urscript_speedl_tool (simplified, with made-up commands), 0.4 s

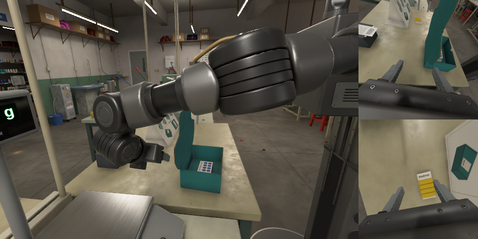R 66 342 1088, -2 96 -26, -99 0 11, 76. L -88 269 501, 24 58 78, 96 -1 -29, 76. Base. Camera 454, -1 28 96, 100 3 0

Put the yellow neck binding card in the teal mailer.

right: speedl(in_tool([-0.098, 0.040, 0.021, 0.00, 0.00, -0.02]), a=5)
right: rq_move(79)
left: speedl(in_tool([0.000, 0.000, 0.000, 0.00, 0.00, 0.00]), a=5)
left: rq_move(79)
set_base([0.000, 0.000, 0.000])
